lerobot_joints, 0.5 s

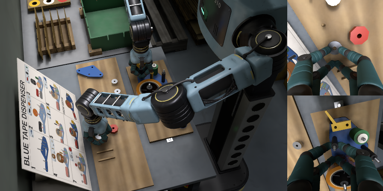R joints 80 43 -117 125 -117 67 99, 314 -132 67, -1 0 -100, -99 17 1, 8, tips 19 -13 131, 19 12 132, -19 5 130, -19 -5 130. L joints 75 14 -110 58 -90 62 -159, 538 100 25, 0 -1 -100, -91 42 0, 13, tips 19 14 131, 19 -16 131, -19 -6 131, -19 5 131. Torso joints 832. Base. Camera 524 728 1063, -15 -59 -79, -97 26 -1
{"right_j1.pos": 79.6, "right_j2.pos": 43.3, "right_j3.pos": -117.3, "right_j4.pos": 124.7, "right_j5.pos": -117.4, "right_j6.pos": 67.4, "right_j7.pos": 98.6, "right_grip.pos": 7, "right_thumb_x.pos": 18.6, "right_thumb_y.pos": -12.7, "right_thumb_z.pos": 130.7, "right_index_x.pos": 18.6, "right_index_y.pos": 11.6, "right_index_z.pos": 131.6, "right_middle_x.pos": -18.6, "right_middle_y.pos": 5.5, "right_middle_z.pos": 129.9, "right_ring_x.pos": -18.6, "right_ring_y.pos": -5.3, "right_ring_z.pos": 129.9, "left_j1.pos": 74.8, "left_j2.pos": 14.1, "left_j3.pos": -110.1, "left_j4.pos": 57.8, "left_j5.pos": -90.1, "left_j6.pos": 62.0, "left_j7.pos": -158.6, "left_grip.pos": 12, "left_thumb_x.pos": 18.6, "left_thumb_y.pos": 13.6, "left_thumb_z.pos": 130.6, "left_index_x.pos": 18.6, "left_index_y.pos": -15.9, "left_index_z.pos": 130.9, "left_middle_x.pos": -18.6, "left_middle_y.pos": -5.7, "left_middle_z.pos": 131.3, "left_ring_x.pos": -18.6, "left_ring_y.pos": 5.1, "left_ring_z.pos": 131.4, "t1.pos": 831.8, "forward.pos": 0.0, "left.pos": 0.0, "turn_left.pos": 0.0}

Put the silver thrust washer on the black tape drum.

{"right_j1.pos": 79.5, "right_j2.pos": 43.3, "right_j3.pos": -117.3, "right_j4.pos": 124.7, "right_j5.pos": -117.6, "right_j6.pos": 67.3, "right_j7.pos": 98.8, "right_grip.pos": 12, "right_thumb_x.pos": 18.6, "right_thumb_y.pos": -16.4, "right_thumb_z.pos": 131.1, "right_index_x.pos": 18.6, "right_index_y.pos": 14.9, "right_index_z.pos": 131.7, "right_middle_x.pos": -18.6, "right_middle_y.pos": 9.0, "right_middle_z.pos": 130.1, "right_ring_x.pos": -18.6, "right_ring_y.pos": -8.7, "right_ring_z.pos": 130.0, "left_j1.pos": 74.8, "left_j2.pos": 14.1, "left_j3.pos": -110.1, "left_j4.pos": 57.7, "left_j5.pos": -90.1, "left_j6.pos": 62.0, "left_j7.pos": -158.6, "left_grip.pos": 0, "left_thumb_x.pos": 18.6, "left_thumb_y.pos": 4.2, "left_thumb_z.pos": 127.1, "left_index_x.pos": 18.6, "left_index_y.pos": -0.4, "left_index_z.pos": 124.7, "left_middle_x.pos": -18.6, "left_middle_y.pos": 10.7, "left_middle_z.pos": 122.9, "left_ring_x.pos": -18.6, "left_ring_y.pos": -11.2, "left_ring_z.pos": 123.0, "t1.pos": 831.7, "forward.pos": -0.2, "left.pos": 0.1, "turn_left.pos": 0.0}
